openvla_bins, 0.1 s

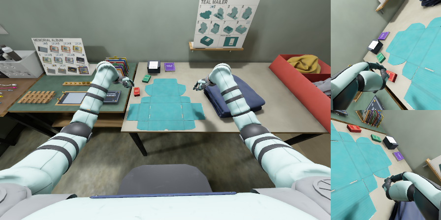R 212 -108 686, 3 68 73, -32 -69 65, 0, tips 28 66 79, 24 89 104, 4 34 54. L -233 -124 690, -3 67 75, -24 72 -65, 0, tips 27 -65 79, 24 -92 101, 4 -34 54. Base. Head -1 52. Camera 1463, 0 -58 -81

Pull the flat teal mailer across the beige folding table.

134 123 131 127 131 129 0 128 128 128 128 128 128 128 128 128 128 128 128 128 128 128 0 128 128 128 128 128 128 128 128 128 128 128 128 128 128
